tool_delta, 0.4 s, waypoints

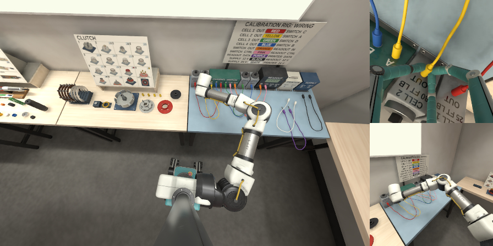R 151 867 681, 11 84 54, -99 10 5, 5, tips 0 -17 198, 3 4 198, -4 3 198. Base. Camera 915, 0 93 36, 100 0 0

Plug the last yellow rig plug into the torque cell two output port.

R503502498500500500516t500482500i505501501m497501501 B499500500
